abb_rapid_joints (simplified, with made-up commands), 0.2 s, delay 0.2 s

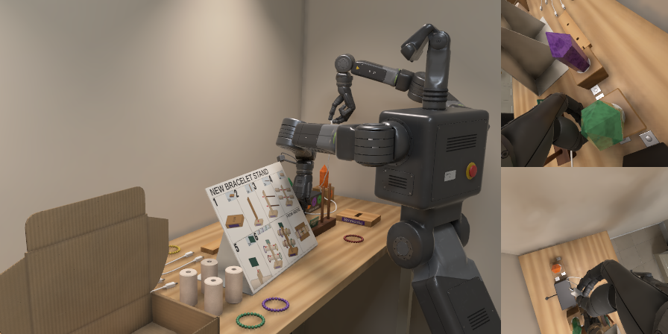R joints 113 31 -96 63 -80 104 -20, 580 -231 366, 41 42 -81, -47 -66 -58, 4, tips 15 36 124, 24 57 126, 7 54 125, -10 43 56, -22 41 51. L joints 88 -1 -112 56 -78 85 -13, 510 -9 47, 9 -38 -92, 38 -84 38, 6, tips 14 -35 124, 24 -56 125, 6 -56 125, -10 -43 56, -22 -42 51. Torso joints 368. Base. Camera -796 1230 604, 78 -59 -22, -61 -80 1
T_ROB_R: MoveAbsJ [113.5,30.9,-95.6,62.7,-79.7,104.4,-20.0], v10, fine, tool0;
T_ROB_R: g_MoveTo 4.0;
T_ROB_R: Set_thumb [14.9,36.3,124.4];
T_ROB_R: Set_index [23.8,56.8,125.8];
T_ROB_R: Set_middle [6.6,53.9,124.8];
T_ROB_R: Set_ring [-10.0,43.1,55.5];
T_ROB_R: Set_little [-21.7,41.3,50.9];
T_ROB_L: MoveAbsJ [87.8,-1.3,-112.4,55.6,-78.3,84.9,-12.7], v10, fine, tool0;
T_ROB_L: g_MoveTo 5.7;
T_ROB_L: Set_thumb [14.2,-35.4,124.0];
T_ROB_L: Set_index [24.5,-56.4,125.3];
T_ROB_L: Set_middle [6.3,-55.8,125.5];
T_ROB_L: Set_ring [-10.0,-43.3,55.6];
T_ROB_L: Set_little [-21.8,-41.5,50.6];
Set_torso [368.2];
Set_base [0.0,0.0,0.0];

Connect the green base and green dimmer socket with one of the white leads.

T_ROB_R: MoveAbsJ [113.3,30.6,-95.7,62.2,-79.8,104.4,-20.3], v10, fine, tool0;
T_ROB_R: g_MoveTo 0.0;
T_ROB_R: Set_thumb [18.3,51.4,119.4];
T_ROB_R: Set_index [22.3,47.0,122.1];
T_ROB_R: Set_middle [5.7,47.4,121.7];
T_ROB_R: Set_ring [-10.0,42.7,55.7];
T_ROB_R: Set_little [-21.3,41.3,50.9];
T_ROB_L: MoveAbsJ [87.0,-1.5,-111.3,54.0,-79.7,85.6,-13.2], v40, fine, tool0;
T_ROB_L: g_MoveTo 0.0;
T_ROB_L: Set_thumb [16.6,-48.5,119.8];
T_ROB_L: Set_index [22.1,-49.6,123.1];
T_ROB_L: Set_middle [5.8,-49.5,122.3];
T_ROB_L: Set_ring [-10.1,-43.5,55.5];
T_ROB_L: Set_little [-21.1,-40.7,51.3];
Set_base [-0.1,0.0,0.0];
